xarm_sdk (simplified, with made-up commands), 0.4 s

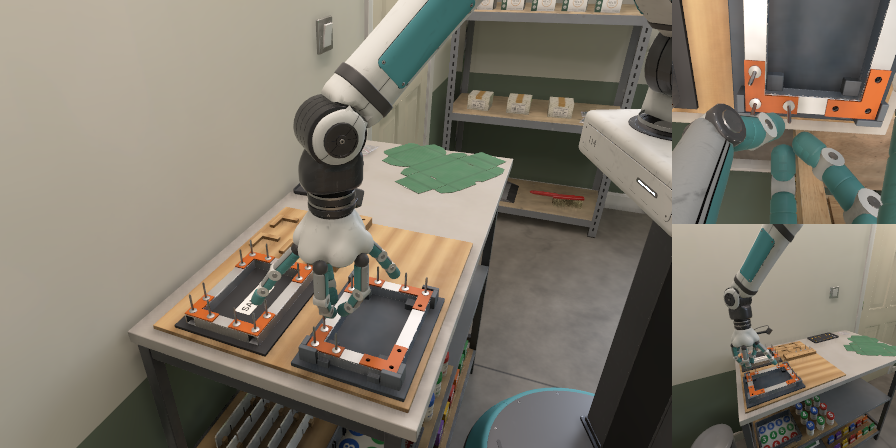R 607 229 119, 0 0 -100, -31 95 0, 11, tips 0 -13 146, 102 -34 138, 9 11 147, -9 11 147, -103 -33 137. Base. Camera 575 779 560, 4 -87 -50, -100 -3 -3
arm.set_servo_cartesian([607.0, 229.3, 118.8, -179.9, 0.3, -162.1])
arm.set_gripper_position(62)
arm.move_thumb(0.0, -13.1, 146.1)
arm.move_index(102.2, -33.6, 137.9)
arm.move_middle(8.6, 11.3, 147.2)
arm.move_ring(-8.7, 10.9, 147.0)
arm.move_little(-102.7, -33.4, 137.4)
base.move(0.0, 0.0, 0.0)

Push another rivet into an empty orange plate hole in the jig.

arm.set_servo_cartesian([614.0, 138.3, 134.0, -180.1, 0.1, -162.1])
arm.set_gripper_position(64)
arm.move_thumb(0.0, -13.6, 146.1)
arm.move_index(112.2, -36.6, 129.9)
arm.move_middle(8.3, 11.7, 147.1)
arm.move_ring(-8.8, 11.1, 147.0)
arm.move_little(-112.6, -36.7, 129.8)
base.move(-0.3, -0.2, 0.0)
